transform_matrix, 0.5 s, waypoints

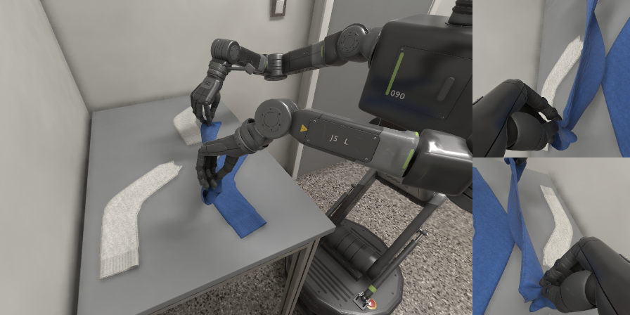R 452 -411 317, 6 -4 -100, 91 41 4, 0, tips 13 40 124, 21 49 125, 3 49 126, -13 47 121, -28 49 110. L 580 -153 319, 37 7 -92, -33 94 -7, 0, tips 15 -50 121, 22 -57 127, 5 -37 120, -12 -47 122, -28 -48 109. Base. Camera 760 209 707, -44 -65 -62, -83 56 0
right matrix: -0.406 0.911 0.063 0.452 0.911 0.409 -0.045 -0.411 -0.067 0.040 -0.997 0.317; gripper: 0.000; thumb: 0.013 0.040 0.124; index: 0.021 0.049 0.125; middle: 0.003 0.049 0.126; ring: -0.013 0.047 0.121; little: -0.028 0.049 0.110
left matrix: -0.865 -0.334 0.375 0.580 -0.334 0.940 0.066 -0.153 -0.374 -0.068 -0.925 0.319; gripper: 0.000; thumb: 0.015 -0.050 0.121; index: 0.022 -0.057 0.127; middle: 0.005 -0.037 0.120; ring: -0.012 -0.047 0.122; little: -0.028 -0.048 0.109
base: 0.000 0.000 0.000

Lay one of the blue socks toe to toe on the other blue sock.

right matrix: -0.408 0.911 0.060 0.401 0.911 0.410 -0.046 -0.377 -0.066 0.036 -0.997 0.250; thumb: 0.022 0.084 0.096; index: 0.018 0.022 0.110; middle: 0.006 0.034 0.117
left matrix: -0.865 -0.335 0.373 0.529 -0.336 0.940 0.064 -0.120 -0.372 -0.070 -0.926 0.252; thumb: 0.021 -0.085 0.097; index: 0.018 -0.026 0.111; middle: 0.006 -0.034 0.118; ring: -0.012 -0.048 0.122; little: -0.028 -0.049 0.109
